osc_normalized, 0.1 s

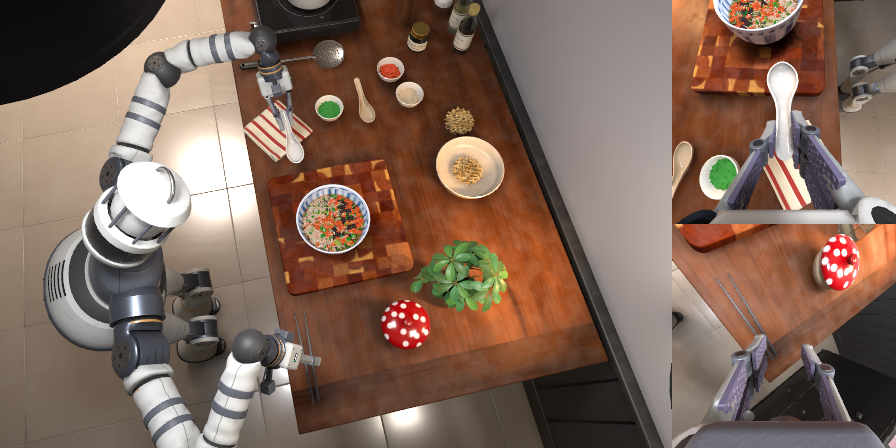R 404 -301 186, 41 -9 -91, 79 -46 40, 44. L 477 345 161, 9 -49 -87, -100 -5 -8, 16. Camera 423 -422 1382, 10 33 -94, 98 -22 2

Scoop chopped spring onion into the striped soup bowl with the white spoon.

[0.000, 0.000, 0.000, 0.000, 0.000, 0.000, 0.26, 0.020, 0.061, 0.034, 0.068, -0.016, 0.080, 1.00]
